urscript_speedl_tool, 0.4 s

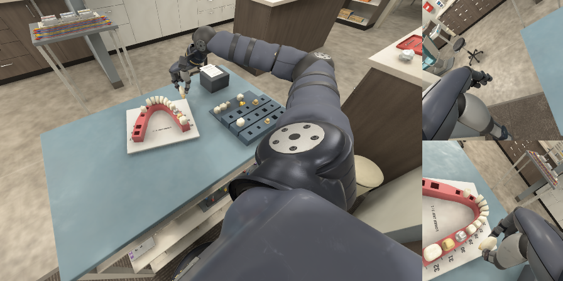R -116 411 582, 0 100 0, -89 0 46, 9, tips 15 29 125, 15 61 126, 7 45 63, -10 43 56, -22 42 51. L -470 252 -9, 0 100 0, 78 0 -62, 96, tips 15 12 123, 21 -106 124, 4 -106 125, -13 -107 122, -28 -104 102. Base. Head -52 52. Camera 563, 0 79 62, 100 0 0

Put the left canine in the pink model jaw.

speedl(in_tool([0.106, 0.216, 0.001, 0.01, 0.00, -0.23]), a=5) # right
rq_move(255) # right
set_thumb([0.000, 0.000, 0.000]) # right
set_index([0.000, 0.000, 0.000]) # right
set_middle([0.000, 0.000, 0.000]) # right
set_ring([0.000, 0.000, 0.000]) # right
set_little([0.000, 0.000, 0.000]) # right
speedl(in_tool([0.000, 0.000, 0.000, 0.00, 0.00, 0.00]), a=5) # left
rq_move(0) # left
set_thumb([0.000, 0.000, 0.000]) # left
set_index([0.000, 0.000, 0.000]) # left
set_middle([0.000, 0.000, 0.000]) # left
set_ring([0.000, 0.000, 0.000]) # left
set_little([0.000, 0.000, 0.000]) # left
set_base([0.000, 0.000, 0.000])
set_head([0.00, 0.00])
